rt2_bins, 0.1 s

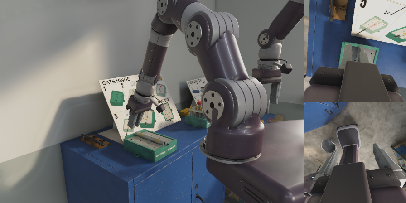R 290 -159 204, 1 0 -100, 1 -100 0, 94. L 532 267 104, 37 18 -91, 45 -89 0, 20. Base. Camera -306 512 418, 90 -35 -25, -37 -93 -2

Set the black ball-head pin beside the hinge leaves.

0 129 129 128 128 128 128 0 137 145 128 126 131 128 201 128 128 128
